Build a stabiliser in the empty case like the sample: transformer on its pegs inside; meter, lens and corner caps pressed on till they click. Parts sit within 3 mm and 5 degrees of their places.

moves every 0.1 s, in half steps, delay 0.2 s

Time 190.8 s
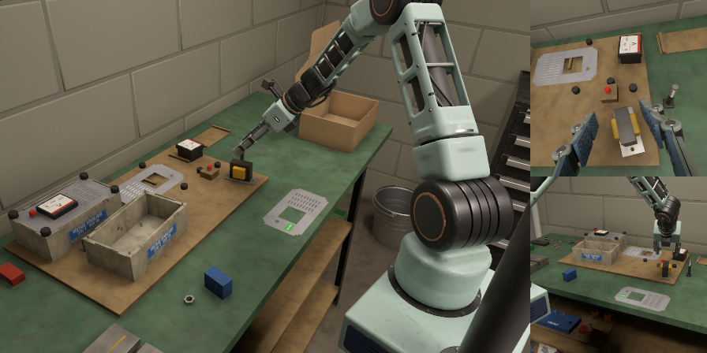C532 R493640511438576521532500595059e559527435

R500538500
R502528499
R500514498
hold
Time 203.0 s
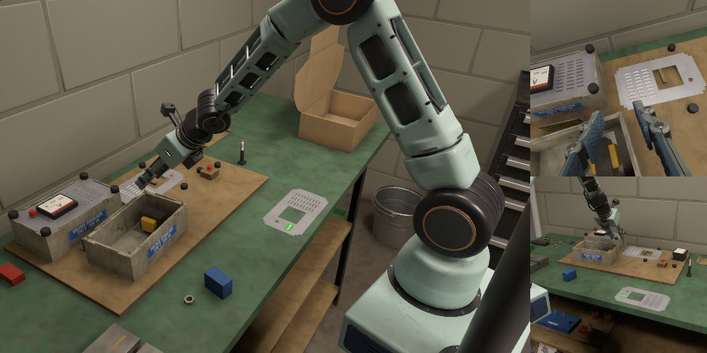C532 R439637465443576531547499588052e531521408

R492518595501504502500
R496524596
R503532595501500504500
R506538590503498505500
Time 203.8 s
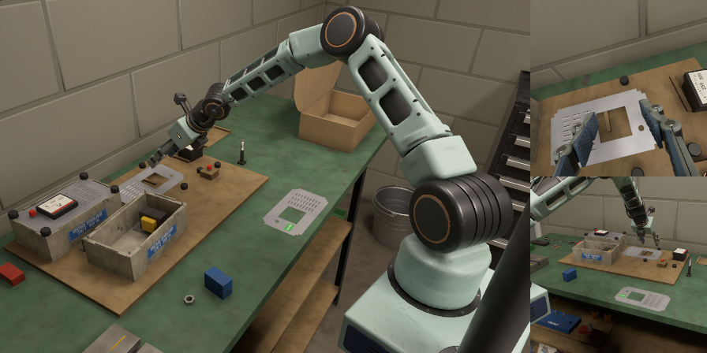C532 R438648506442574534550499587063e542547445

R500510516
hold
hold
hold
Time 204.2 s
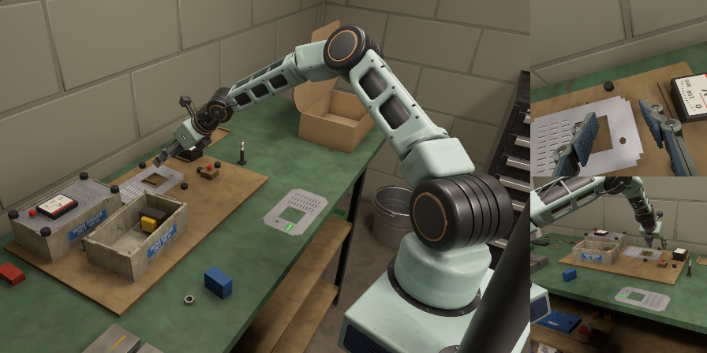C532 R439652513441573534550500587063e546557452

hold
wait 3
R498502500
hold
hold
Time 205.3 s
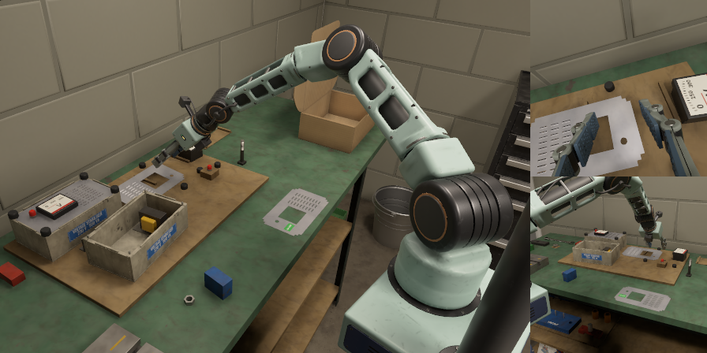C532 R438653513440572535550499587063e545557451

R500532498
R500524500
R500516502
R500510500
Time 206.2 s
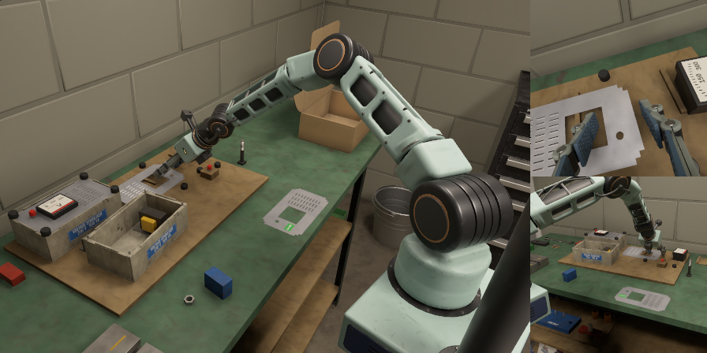C532 R438662513440572535550500586063e541561451

R500500500500500500460
R500500500500500500460
R500500500500500500460
R500500500500500500460
R500500500500500500490
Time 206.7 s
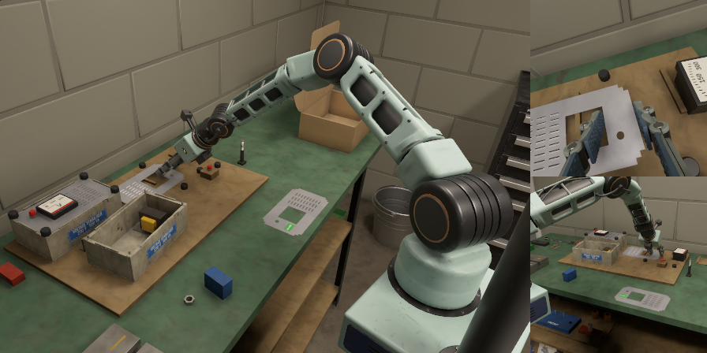C532 R438662513440572535550500586044e541561451

R500500500500500500490
R500500500500500500490
R502486499
R507460497500502498500
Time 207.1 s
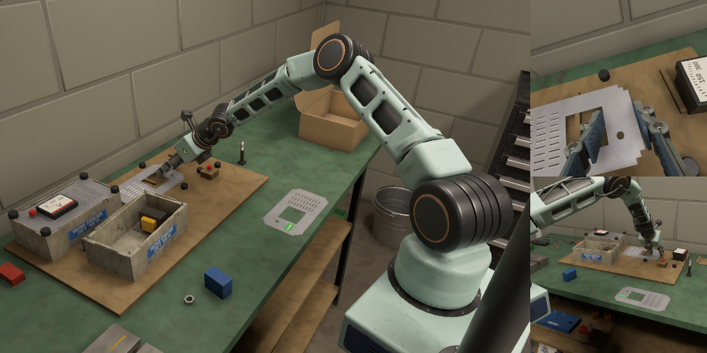C532 R438662513440572535550500586044e541561451

R517436490499512496500
R530428476495524495500
R538432468495532495500e456396406
R544440463496536493500e451408394
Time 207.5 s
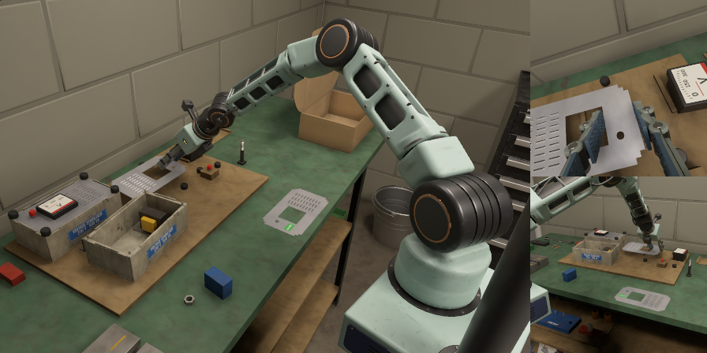C532 R441652511444573538556499583044e541553447

R543448457496538493500e457424394
R541454448493538494500e466438398
R539458439495538497500e472448399
R537464430495538497500e478456402
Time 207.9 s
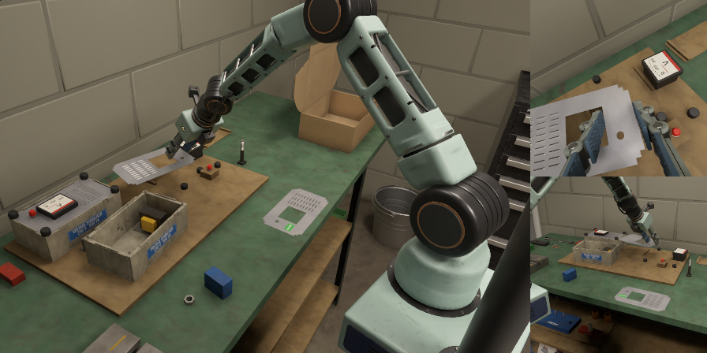C532 R450640502458577549575500566044e532533426

R534470424495538497500
R528476414497538497500
R523482409499538498500
R517490401499538498500
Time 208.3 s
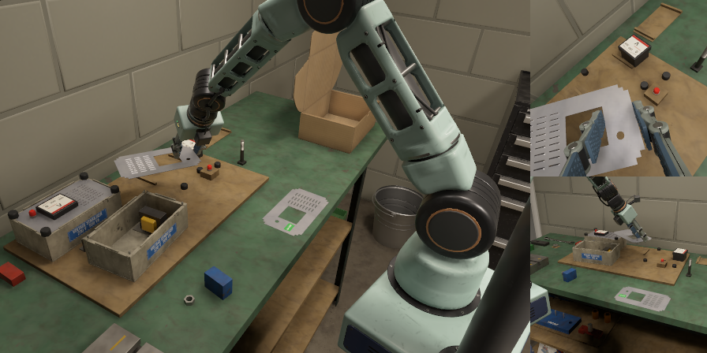C532 R458632487474579555591501542044e527522404

R514498396499538498500
R508504395500538500500
R502510394500538500500
R498514393500538500500
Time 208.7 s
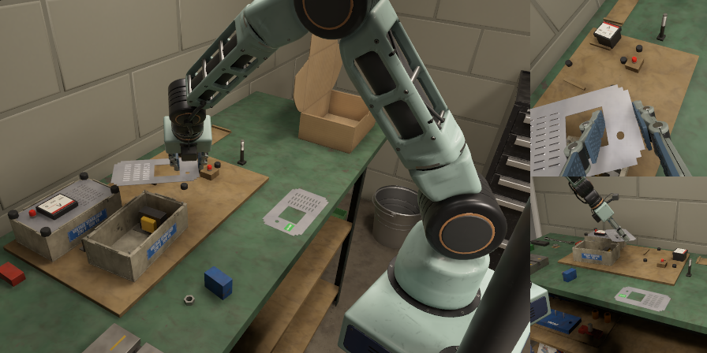C532 R461630465490580560599500515044e524519386

R497520397502536500500
R496526401502536499500
R495528406500536498500
R498530413500538500500e465534482
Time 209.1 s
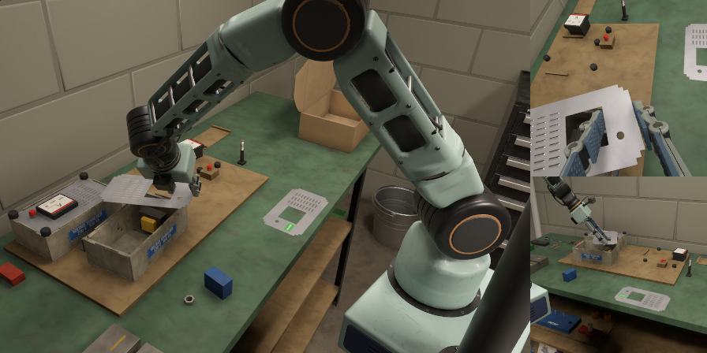C532 R460634442507579561599501487044e519522374

R502530431500532500500e471530501
R504532458500522502500e477524509
R503530478500514502500e482520506
R502526492e488514507
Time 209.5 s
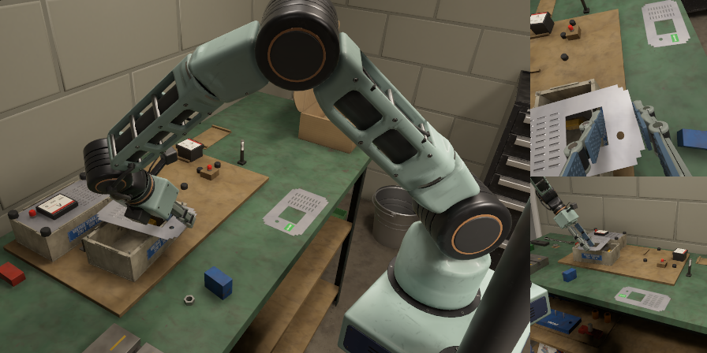C532 R460640425523578558593500463044e511529369

R498516500e494506509
R500508500
hold
R500502500498500500500
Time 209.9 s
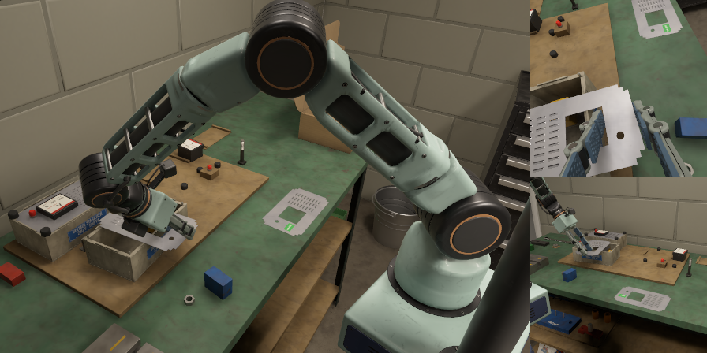C532 R460645424525578557591501459044e508533371

R500502500
hold
hold
R500504500498500500511
hold
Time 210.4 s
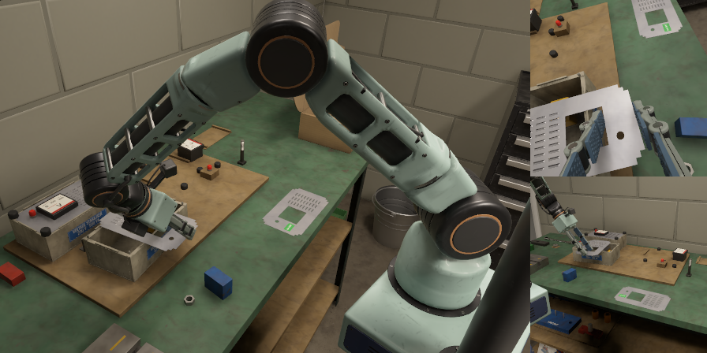C532 R460645424525579557591501458044e508533371

hold
hold
R500488500500496500500
R497472503498490500500
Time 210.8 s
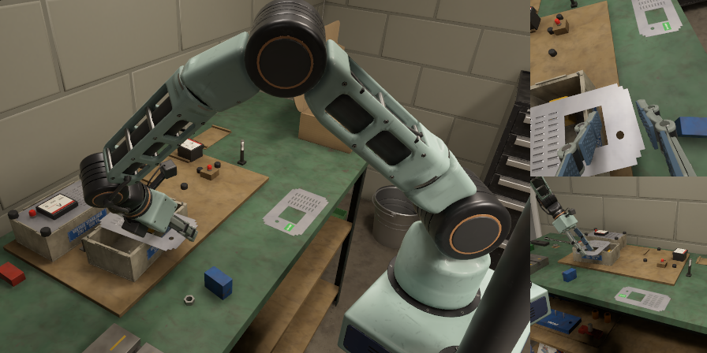C532 R460645424525579556591501458055e508533371

R494466507496482501500
R493472511493472503500
R491480512493464503500
R491484512494462501500
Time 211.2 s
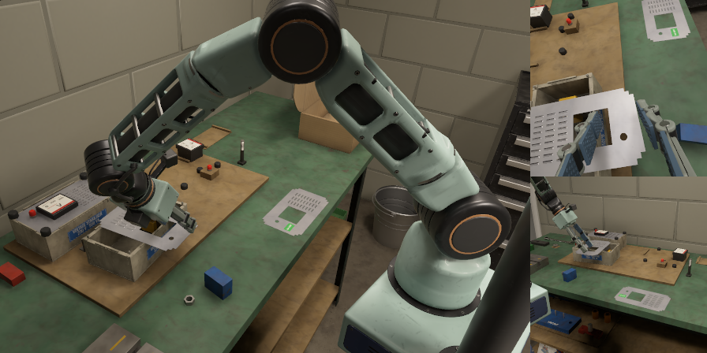C532 R459640425519580557595501468055e512529372

R491486514494462501493
R490486516494464501500
R491486514494464501500
R491486514494464499500
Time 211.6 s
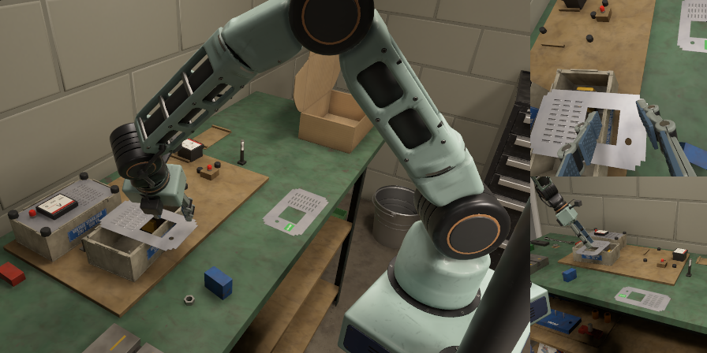C532 R458637428502583556600501496053e520521375

R490486516496462499500
R488486516496462499500
R490488516496464499500
R490488518498464500500
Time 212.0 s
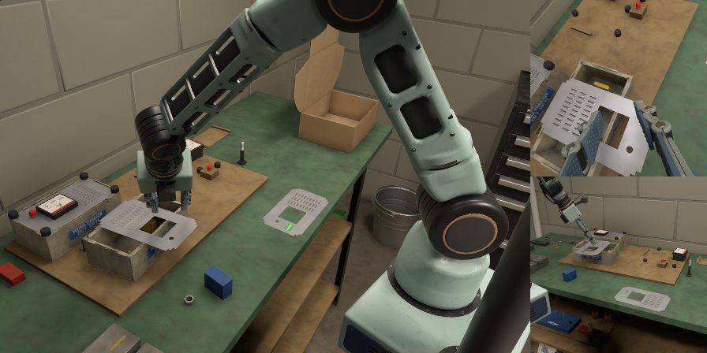C532 R455633431487585551597500525048e527516379

R490488518500462500500
R492490519500462500500
R490490518501464502500
R492494517503464503500
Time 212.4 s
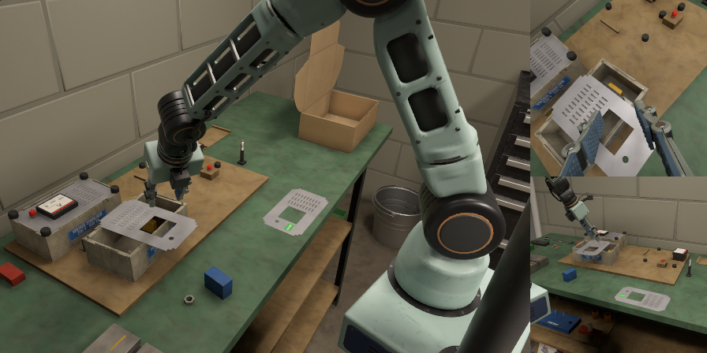C532 R453631435474586545586500551048e533513384

R491498514505462505500
R492506515505464505500
R494512515503464505500
R495520513503462505500
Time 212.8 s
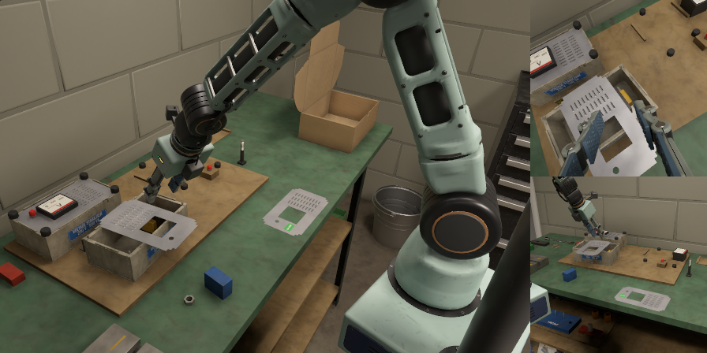C532 R451630439460583538568500573048e538511388

R495522511503466505500
R495522505501472502500
R495514503500482500500
R499506504500492500500
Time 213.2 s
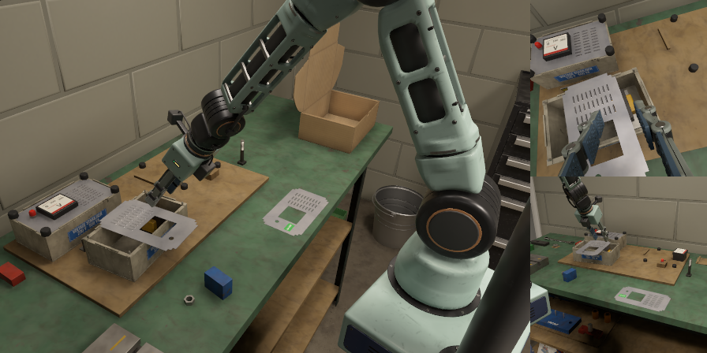C532 R450634441449581528547499588048e539512395

hold
hold
hold
hold
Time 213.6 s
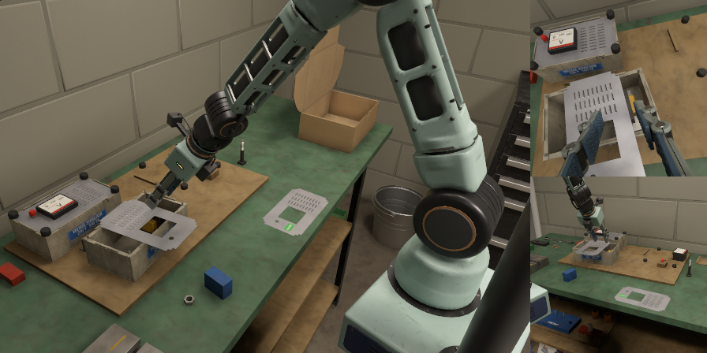C532 R450635441447581525541499591048e540513400

hold
R498516501498500500500
R496530501
R496534499
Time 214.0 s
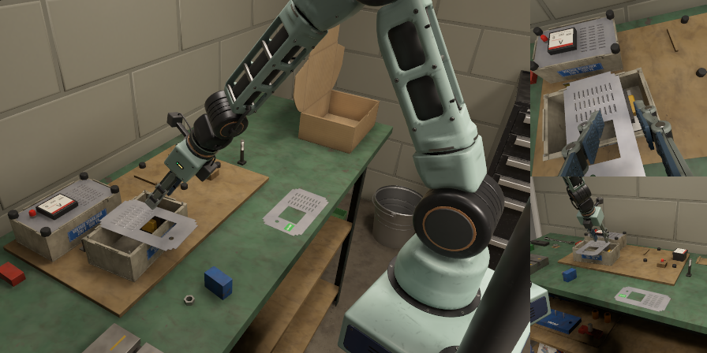C532 R450636442447581525542499591048e540513400

R499530498
R502524500
R501518502
R500510500
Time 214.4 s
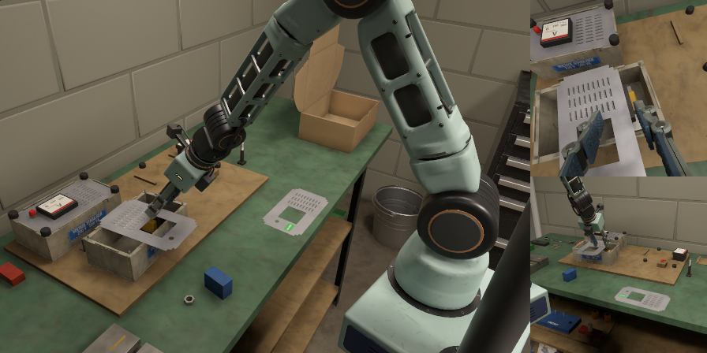C532 R449643442447582524541500591048e532516397

hold
R500500500
hold
hold
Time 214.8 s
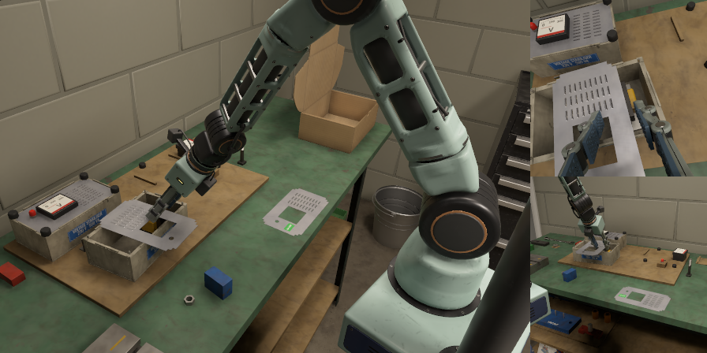C532 R449645442447582524541500591048e529517395

hold
R500500500500500500460
R500500500500500500460
R500500500500500500460
R500500500500500500461
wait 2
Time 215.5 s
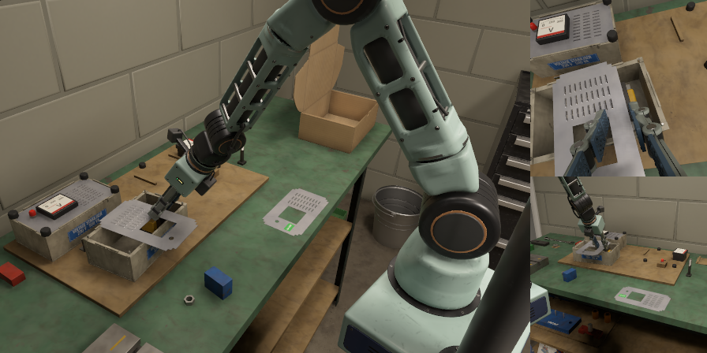C532 R449645442447582524541500591029e529517395

hold
hold
R500490498500502500500
R499474496499508498500
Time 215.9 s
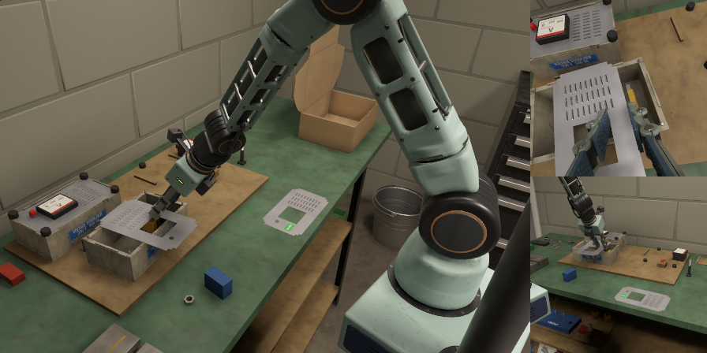C532 R449645442447582524541500591028e529517395

R498466491497518495500
R498472489496528493500
R497484485496534493500
R496488483495536495500e486500462
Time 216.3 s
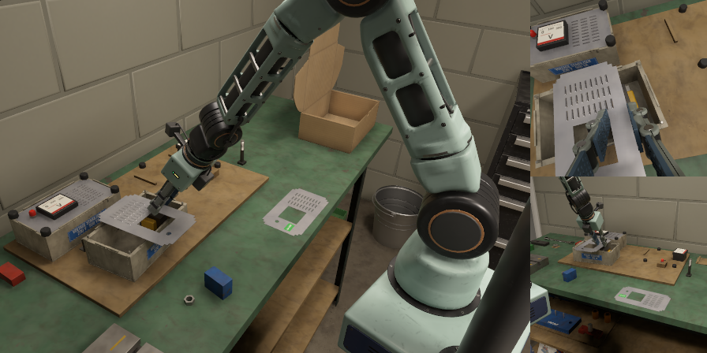C532 R449640441451583527548500588028e534515396

R496490481497536497500e481502459
R497490477497536497500e481504465
R497492477499538498500e479506466
R500496475499538498500e479508468
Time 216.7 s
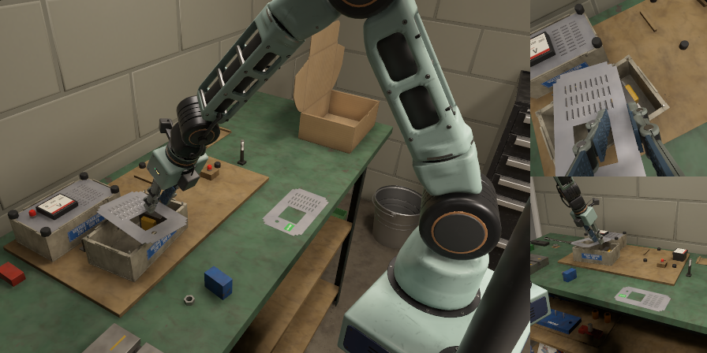C532 R448637437463586535569500572028e532515390

R500498475500538500500
R498498473502538500500
R498498473503536503500
R500500475503536503500
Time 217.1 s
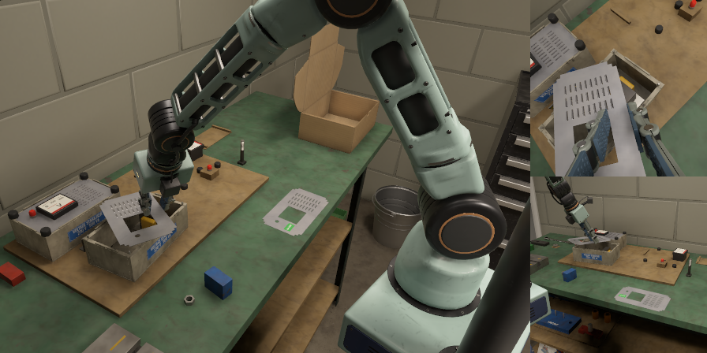C532 R448636432476587543587500549028e527516383

R500500475504538501500
R500502473504538501500
R502504476506536501500
R501504480506536499500
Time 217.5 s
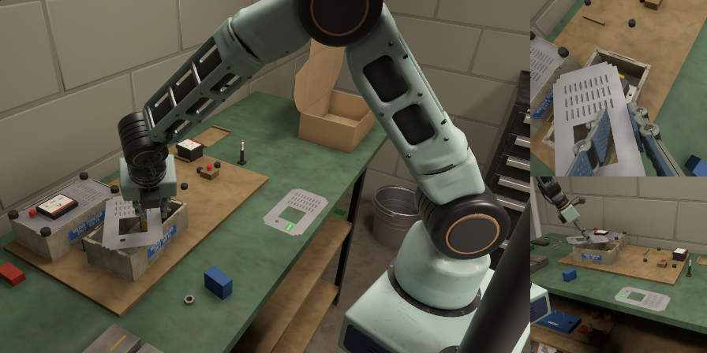C532 R448636426489585551598500522028e522520376

R501504480506536499500
R501506480506536501500
R500504482504532501500
R499504485502526499500e476526505
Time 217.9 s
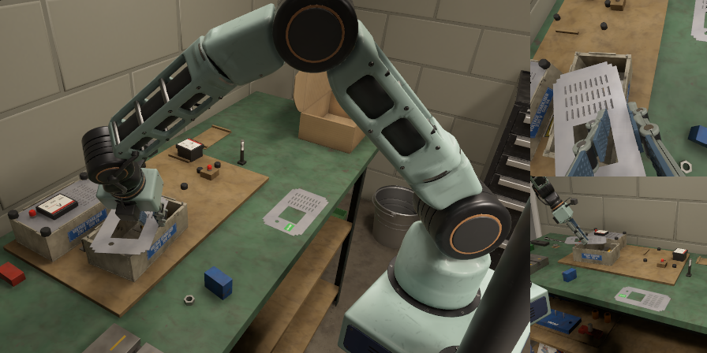C532 R448637421504583555600500493028e515526371

R500504492500518500500e485518513
Re494506509
R500498498500502502500
hold
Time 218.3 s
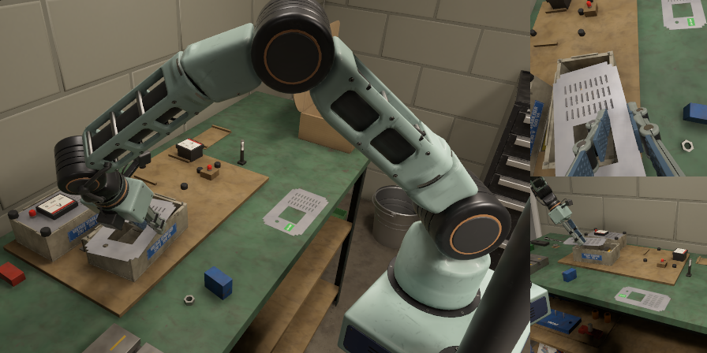C532 R448638418515582555596500473028e509531371

hold
hold
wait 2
R495500521500508498500e486514524
R490502545499514494500e476530544
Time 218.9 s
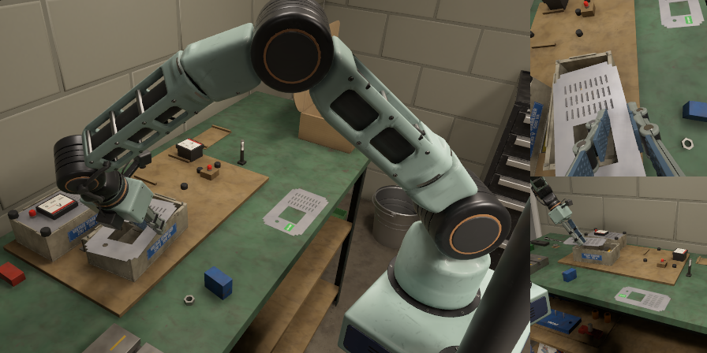C532 R448638418515582555596501472028e510531371

R487508556497518493500e470540550
R488512553497518495500e471542553
R494516534499510498500e479532536
R499522514
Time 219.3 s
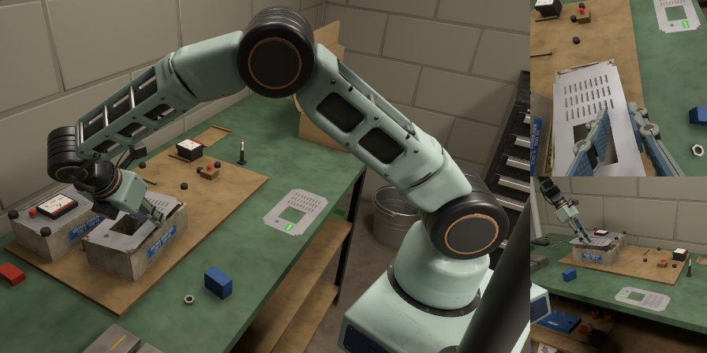C532 R446639426524582552593497463028e505537379

R500518500502500500500
R500514500
R498512501
R496506501
